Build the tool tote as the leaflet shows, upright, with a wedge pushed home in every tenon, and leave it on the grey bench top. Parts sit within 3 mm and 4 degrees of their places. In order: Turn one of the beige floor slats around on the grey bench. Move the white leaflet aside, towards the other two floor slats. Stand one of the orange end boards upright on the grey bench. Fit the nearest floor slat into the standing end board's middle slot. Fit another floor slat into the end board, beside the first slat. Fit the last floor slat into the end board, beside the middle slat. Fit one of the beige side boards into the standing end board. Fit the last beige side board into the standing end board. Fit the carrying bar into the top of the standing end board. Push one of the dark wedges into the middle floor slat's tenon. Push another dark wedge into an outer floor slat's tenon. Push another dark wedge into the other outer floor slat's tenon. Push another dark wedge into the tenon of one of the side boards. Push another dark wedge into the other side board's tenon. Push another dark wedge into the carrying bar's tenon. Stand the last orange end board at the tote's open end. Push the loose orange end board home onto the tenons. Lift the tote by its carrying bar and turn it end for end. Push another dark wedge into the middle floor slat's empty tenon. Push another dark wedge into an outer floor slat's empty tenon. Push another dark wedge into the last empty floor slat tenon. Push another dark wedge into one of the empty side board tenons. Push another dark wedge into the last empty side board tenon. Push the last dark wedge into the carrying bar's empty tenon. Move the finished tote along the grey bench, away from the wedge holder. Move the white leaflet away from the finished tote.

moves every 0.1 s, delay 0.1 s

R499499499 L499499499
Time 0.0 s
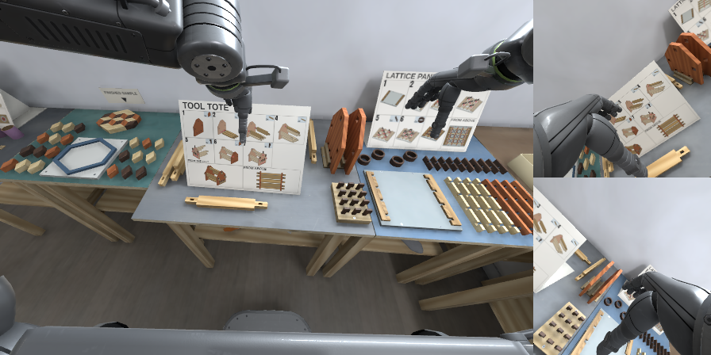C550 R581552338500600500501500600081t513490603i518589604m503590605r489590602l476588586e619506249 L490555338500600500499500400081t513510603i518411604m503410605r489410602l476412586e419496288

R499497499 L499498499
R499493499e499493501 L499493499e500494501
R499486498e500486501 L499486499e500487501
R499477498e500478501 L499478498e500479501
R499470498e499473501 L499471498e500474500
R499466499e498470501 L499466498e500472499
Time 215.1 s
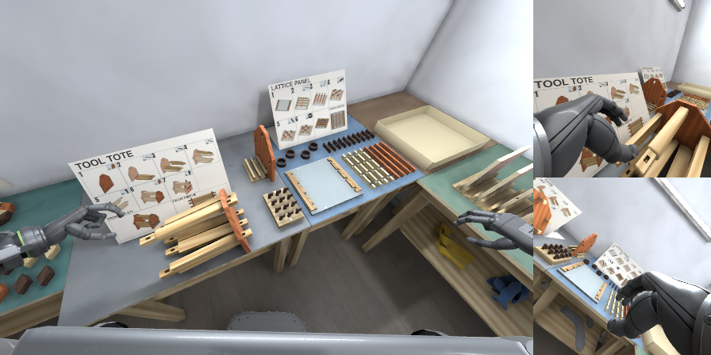C550 R623606301483591538463458583031t513517604i520561606m505561605r492534555l482532550e626522219 L408606304574566513503515401039t513487604i520435606m505435605r492466555l482467550e377547211

hold
R499499500
R499502507500501500500
R498507521501504501500
R496513538501507502500e511523520
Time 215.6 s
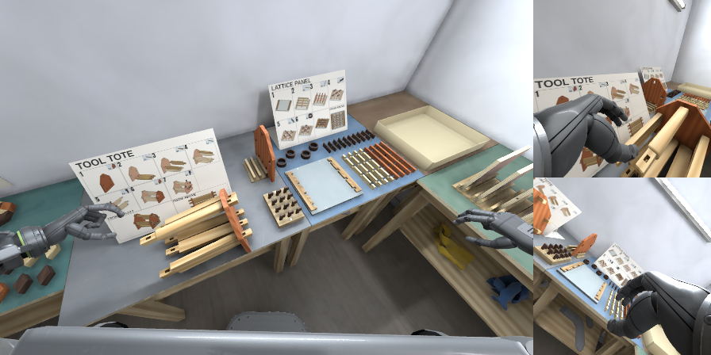C550 R623607304483591539464458583031t513517604i520561606m505561605r492534555l482532550e627524220 L408606305574566513503516401039t513487604i520435606m505435605r492466555l482467550e378547212

R490519556501510503500e514533530
R481526570498513506500e515544540
R468533577494515510500e513557546
R450538578489515515500
R431541573483513520500
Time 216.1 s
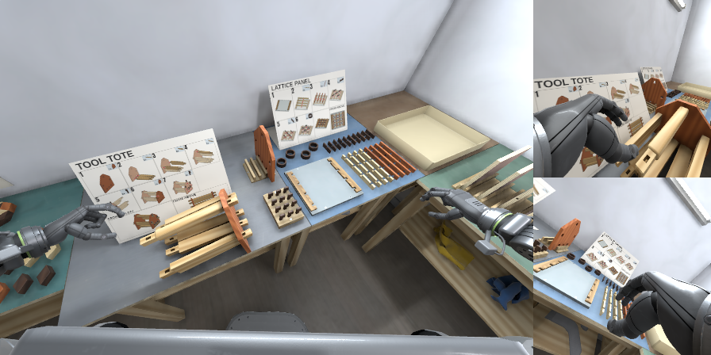C550 R614618330480591537483459590031t513517604i520561606m505561605r492534555l482532550e632542235 L408606304574566513503515401039t513487604i520435606m505435605r492466555l482467550e377547212

R411539562478508525500e490579557
R394531548473501530500e481579555
R382520531471493535500e472578549
R378505515473487537500e465573543
R383491502477482537500e462563536
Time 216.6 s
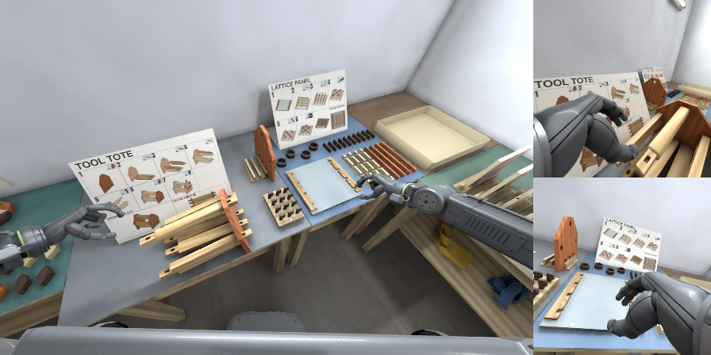C550 R577630347449586509496487599031t513517604i520561606m505561605r492534555l482532550e627567253 L408606304574566513503515401039t513487604i520435606m505435605r492466555l482467550e378547211

R398479493482480535500e463552528
R419474490487482530500e467541522
R443476490491486523500e475529515
R466483493495491515500
R484491495498495508500
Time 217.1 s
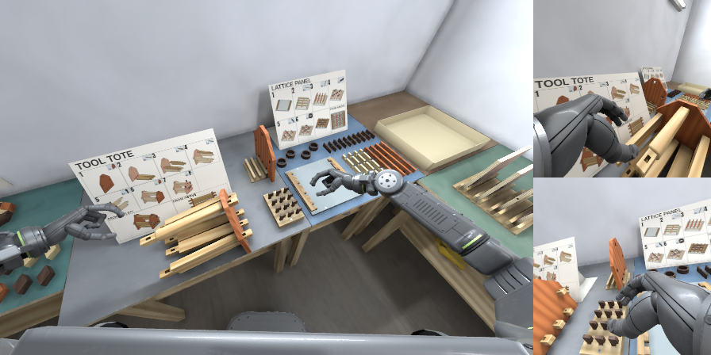C550 R541622344421557477475503597031t513517604i520561606m505561605r492534555l482532550e614587265 L408606304574566513503515401039t513487604i520435606m505435605r492466555l482467550e378547211

hold
hold
hold
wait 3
R501499499
hold
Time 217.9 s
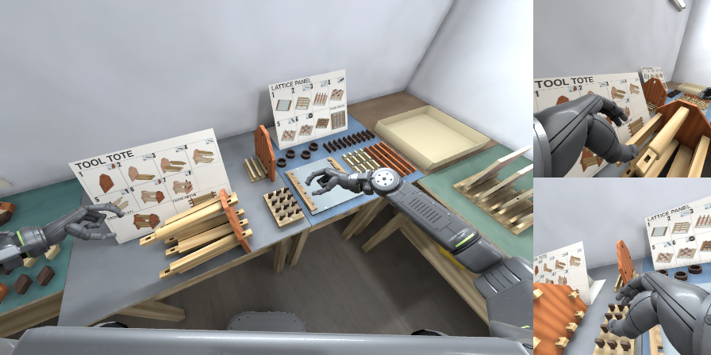C550 R538620344419553474472503596031t513517604i520561606m505561605r492534555l482532550e612590266 L408606304574566513503515401039t513487604i520435606m505435605r492466555l482467550e378547211

R501499498
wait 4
Rt500498501i500504501m500498498
Rt500490501i498513501m499486490
Rt500480501i495521500m499480476
Rt500476498i494522498m500480464
Rt500481497i495516497m501489469
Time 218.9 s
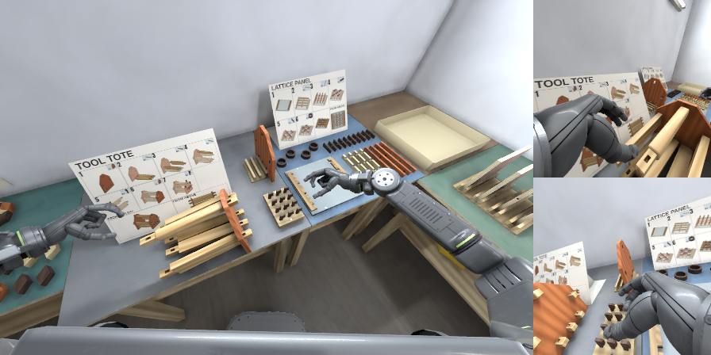C550 R538620343419553474472503596044t512503606i517577607m504543588r492534555l482532550e612590265 L408606304574566513503515401039t513487604i520435606m505435605r492466555l482467550e378547211

Ri498508498m501497483
Rt500496499i498503499m501499494
Rm500500497
R501500499t500506501i499498500
R502508500t500512501i500493501
R504518500t500512501i500488501
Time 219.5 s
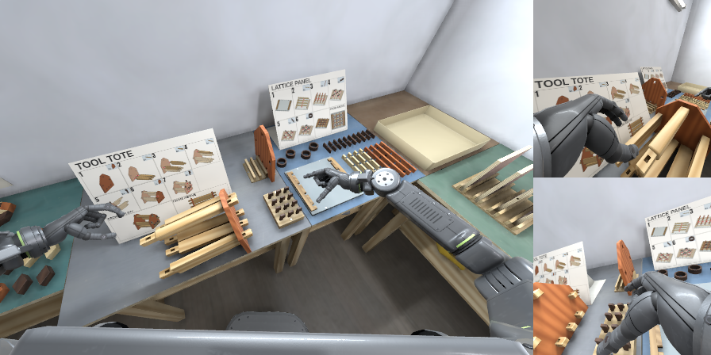C550 R538620343419553474472503596056t513493604i512586605m505537562r492534555l482532550e612590265 L408606304574566513503515401039t513487604i520435606m505435605r492466555l482467550e378547211

R506532501t500512500i500489500
R508543501t500512500
R508551501t500513500i500492499
R506553500t500513500i500489500
R499545498t500511500i500488500
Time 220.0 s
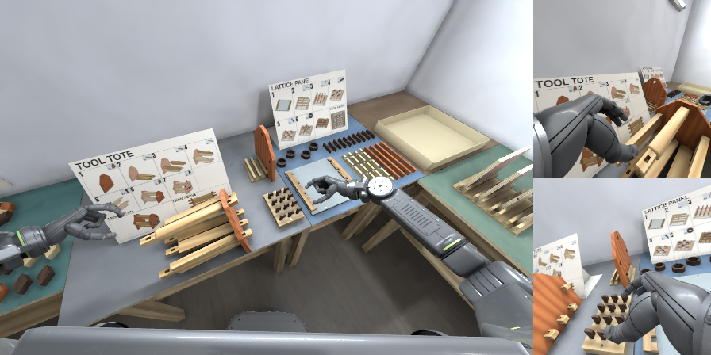C550 R540633344419553474471503596032t513510605i513572605m505537562r492534555l482532550e607595265 L408606304574566513503515401039t513487604i520435606m505435605r492466555l482467550e378547211

R491534496t500508500i500488500
R490520495t500501500i500495500
R493510496t501508498i501490498m500500499r500500499l500501499
Rt500502500i500496500m500500501r499500500l500501500
Rt500503500i500497500m500500501
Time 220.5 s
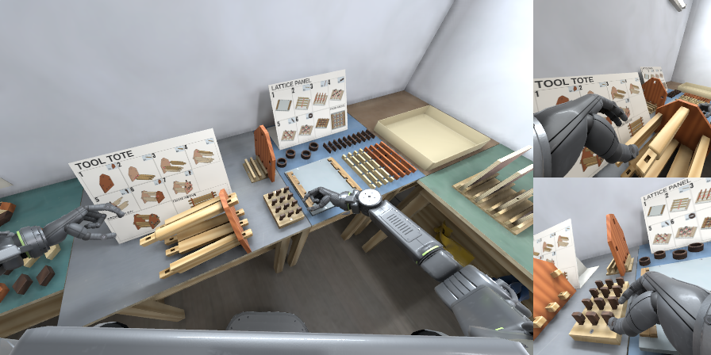C550 R538646344419553474472503596013t513521604i513558605m505536562r492534555l482533550e601602265 L408606304574566513503515401039t513487604i520435606m505435605r492466555l482467550e378547211

Rt500506499i501493499m500500499r500500499
Rt500499500i500499500m500501500r500500501
Rt500505499i500495499r501500500
Rt500498501i499503501m500500501r500500501l500499500
R498501498
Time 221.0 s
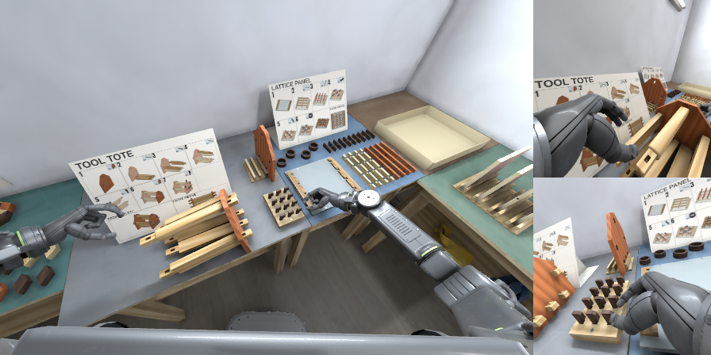C550 R538646343419553474472503596005t513527604i513551605m505537562r492534555l482533550e601602265 L408606304574566513503515401039t513487604i520435606m505435605r492466555l482467550e378547211

R493506496
R488510495
R485512494
R487510495
R492506496
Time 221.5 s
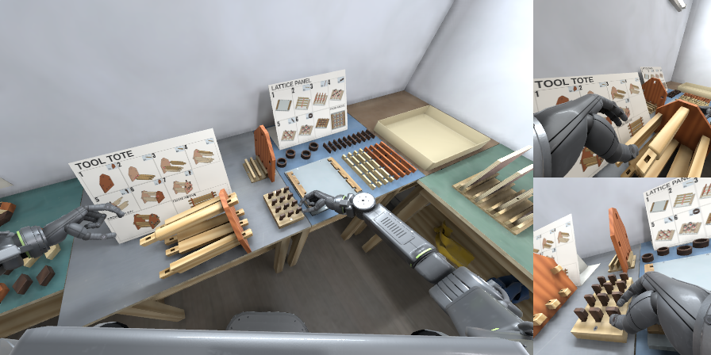C550 R534650342419553474472503596007t513525605i513553605m505537563r492534556l482532550e599604264 L408606304574566513503515401039t513487604i520435606m505435605r492466555l482467550e378547211

hold
hold
hold
Rt500503500i500498500
Rt500505500i501495500
Rt500505500
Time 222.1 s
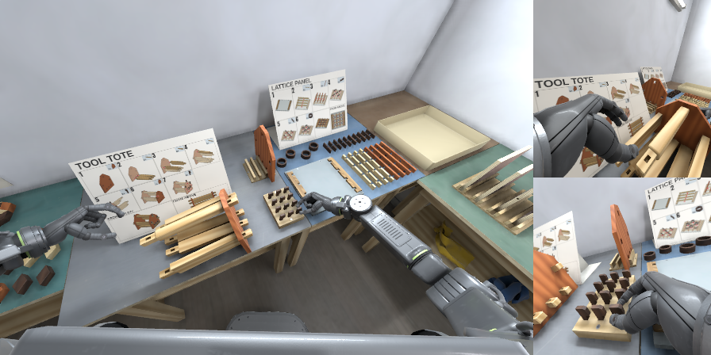C550 R533651342419553474472503596006t513526605i513552605m505537563r492534556l482532550e598604264 L408606304574566513503515401039t513487604i520435606m505435605r492466555l482467550e378547211

Rt500505500i501495500
Rt499505500i500495500
Rt499505500i500495500
Rt500503499i500496499
Rt501507497i501492497m500500498r500500498l501501499
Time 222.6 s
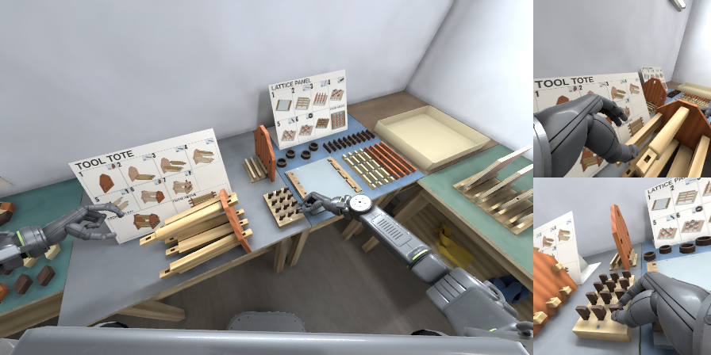C550 R533650342419553474472503596000t512531605i513548606m505537563r492534556l482532550e598604264 L408606304574566513503515401039t513487604i520435606m505435605r492466555l482467550e378547211

Rt501511495i502489495m500500497l501500498
Rr500500497
Rt501512496i502489496m500500497l501500498
Rr500500498l501500498
Rm500500497r500500498
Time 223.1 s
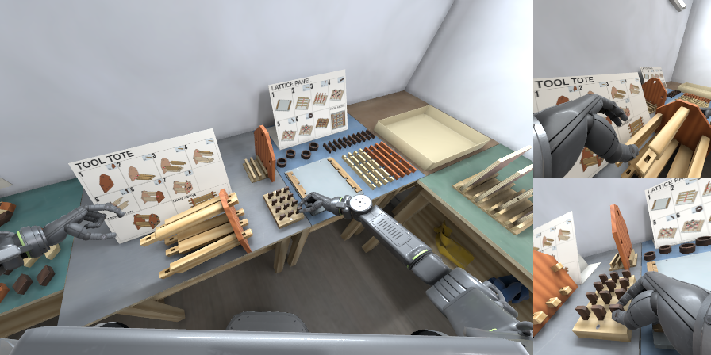C550 R533651342419553474472503596000t512532604i514547605m505537559r492534553l483533547e598604264 L408606304574566513503515401039t513487604i520435606m505435605r492466555l482467550e378547211

Rr500500498l500500498
hold
Rm500500498r500500498l501499499
Rl501499500
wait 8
R500491499
R500482498
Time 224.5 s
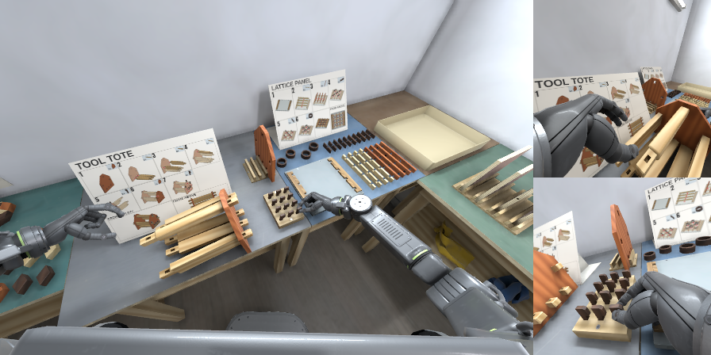C550 R533650342419553474472503596000t512532604i514547606m505537555r492533550l483532545e598604264 L408606304574566513503515401039t513487604i520435606m505435605r492466555l482467550e378547211

R498476494e517487499
R495476489499500499500e519485497
R490481481498501498500
R485486474496501496500
R479489465495501495500
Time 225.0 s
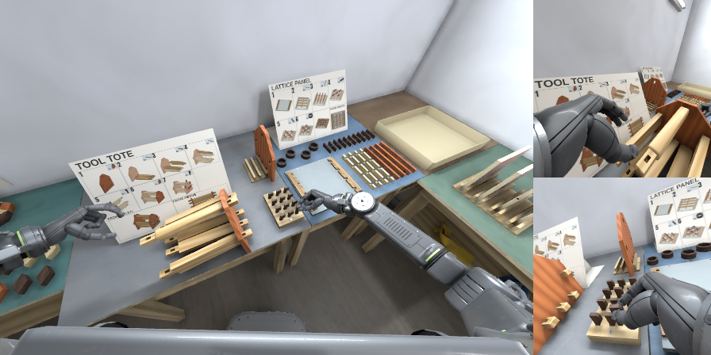C550 R531643338420554474473505596000t512532604i514547606m505537555r492533550l483532545e604600263 L408606304574566513503515401039t513487604i520435606m505435605r492466555l482467550e378547211

R472490460495501494500
R459491460494501494500
R448492467493501493500
R439493485492501493500
R435495503492501493500
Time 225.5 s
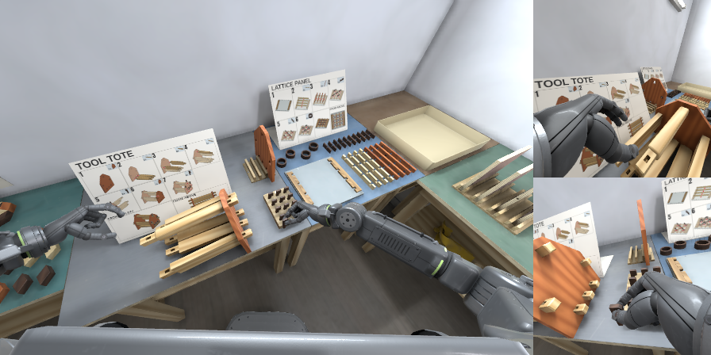C550 R513639323426560470475517595000t512532604i514547606m505537555r492533550l483532545e606597264 L408606305574566513503515401039t513487604i520435606m505435605r492466555l482467550e378547212

R435497518492502492500
R437498524492502492500
R442499523493502493500
R449500518494502494500
R458502509
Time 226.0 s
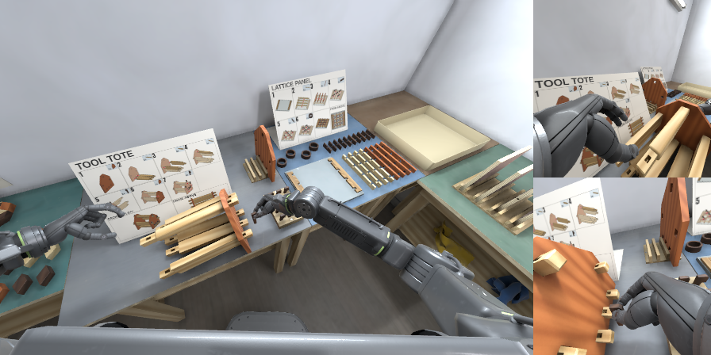C550 R491639330431563465479529593000t512532604i514547606m505537555r492533550l483532545e589604276 L408606304574566513503515401039t513487604i520435606m505435605r492466555l482467550e378547211

R468504501498501497500
R480503497
R490502497
hold
hold
